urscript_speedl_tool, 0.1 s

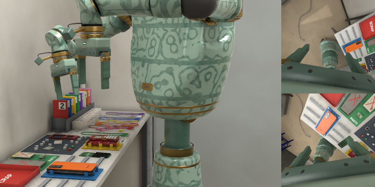R -264 233 1420, 17 97 -18, -63 24 74, 110. L -130 143 1082, 0 100 0, -61 0 79, 110. Base. Camera 503, 0 16 99, 100 0 0

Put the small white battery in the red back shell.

speedl(in_tool([-0.050, 0.070, 0.037, 0.14, 0.13, 0.54]), a=5) # right
rq_move(0) # right
speedl(in_tool([0.000, 0.000, 0.000, 0.00, 0.00, 0.00]), a=5) # left
rq_move(0) # left
set_base([0.000, 0.000, 0.00])
